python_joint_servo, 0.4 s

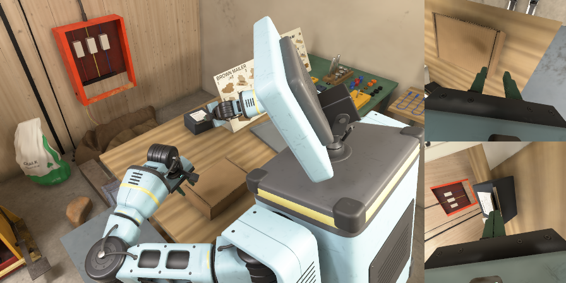R joints 110 26 -117 64 -133 41 -10, 763 -250 953, 77 -11 -63, -62 10 -78, 0. L joints 91 44 -69 112 -91 84 -113, 449 132 1000, 0 -35 -94, -3 94 -35, 36. Torso joints 466. Base. Camera -104 518 1760, 57 -52 -64, -69 -73 -1
right.servo_j([1.921, 0.447, -2.036, 1.125, -2.322, 0.707, -0.172])
right.gripper.move(0.000)
left.servo_j([1.580, 0.767, -1.199, 1.954, -1.587, 1.467, -1.977])
left.gripper.move(0.036)
torso.move(0.466)
base.move(0.000, 0.000, 0.000)

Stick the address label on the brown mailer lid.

right.servo_j([2.018, 0.505, -2.013, 1.255, -2.255, 0.797, -0.220])
